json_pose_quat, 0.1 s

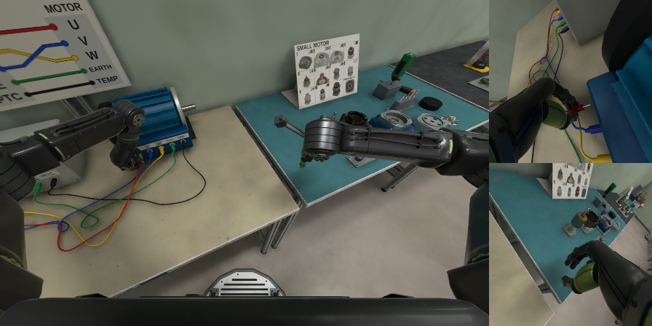R 456 -194 143, 5 6 -100, 78 -62 0, 21, tips 15 28 124, 24 65 125, 6 65 125, -10 40 66, -21 39 60. L 508 406 57, 14 -11 -98, 59 -79 18, 7, tips 14 -32 124, 24 -53 126, 6 -55 125, -10 -43 56, -22 -42 51. Base. Head 0 52. Camera 99 1 583, 62 0 -79, 0 -100 0
{"right": {"position": [0.456, -0.194, 0.143], "rotation": [0.017, -0.900, -0.434, -0.033], "gripper": 0.021, "thumb": [0.015, 0.028, 0.124], "index": [0.024, 0.065, 0.125], "middle": [0.006, 0.065, 0.125], "ring": [-0.010, 0.040, 0.066], "little": [-0.021, 0.039, 0.060]}, "left": {"position": [0.508, 0.406, 0.057], "rotation": [0.078, 0.944, 0.315, 0.050], "gripper": 0.007, "thumb": [0.014, -0.032, 0.124], "index": [0.024, -0.053, 0.126], "middle": [0.006, -0.055, 0.125], "ring": [-0.010, -0.043, 0.056], "little": [-0.022, -0.042, 0.051]}, "base": [0.000, 0.000, 0.000], "head": [0.001, 0.901]}

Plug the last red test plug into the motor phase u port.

{"right": {"rotation": [0.018, -0.900, -0.434, -0.034], "index": [0.023, 0.065, 0.125], "little": [-0.021, 0.039, 0.059]}, "left": {"position": [0.516, 0.411, 0.058], "rotation": [0.079, 0.942, 0.322, 0.043], "gripper": 0.000, "thumb": [0.017, -0.046, 0.120], "index": [0.022, -0.045, 0.123], "middle": [0.006, -0.048, 0.122]}}
